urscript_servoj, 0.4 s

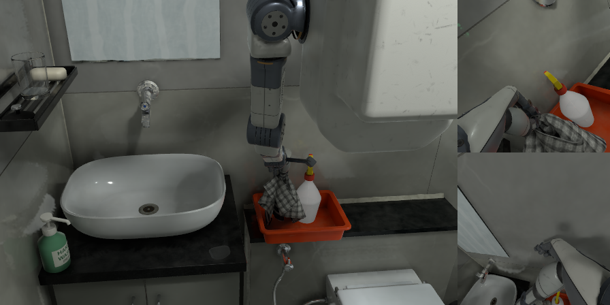R joints 75 42 -35 115 -102 83 -97, 442 -40 1417, -2 75 -66, 100 -3 -6, 96, tips 15 -12 123, 21 106 124, 4 106 125, -13 107 122, -28 104 102. L joints 11 -1 -21 43 13 3 -10, 465 45 813, 32 -10 -94, -89 30 -33, 0, tips 15 -38 125, 22 -50 126, 5 -50 126, -12 -47 122, -28 -49 109. Torso joints 795. Camera -772 342 1544, 88 -8 -46, -10 -100 0
servoj([1.3024, 0.7405, -0.6116, 2.0117, -1.7792, 1.4440, -1.6872]) # right
rq_move(0) # right
set_thumb([0.015, -0.012, 0.123]) # right
set_index([0.021, 0.106, 0.124]) # right
set_middle([0.004, 0.106, 0.125]) # right
set_ring([-0.013, 0.107, 0.122]) # right
set_little([-0.028, 0.104, 0.102]) # right
servoj([0.1889, -0.0233, -0.3636, 0.7429, 0.2184, 0.0545, -0.1693]) # left
rq_move(255) # left
set_thumb([0.015, -0.038, 0.125]) # left
set_index([0.022, -0.050, 0.126]) # left
set_middle([0.005, -0.050, 0.126]) # left
set_ring([-0.012, -0.047, 0.122]) # left
set_little([-0.028, -0.049, 0.109]) # left
set_torso([0.795])

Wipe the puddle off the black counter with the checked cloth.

servoj([1.3008, 0.7412, -0.6117, 2.0128, -1.7799, 1.4428, -1.6873]) # right
servoj([0.1906, -0.0092, -0.4035, 0.7463, 0.6303, 0.0650, -0.5394]) # left
set_thumb([0.019, -0.072, 0.108]) # left
set_index([0.019, -0.031, 0.117]) # left
set_middle([0.005, -0.040, 0.121]) # left
set_ring([-0.012, -0.048, 0.122]) # left
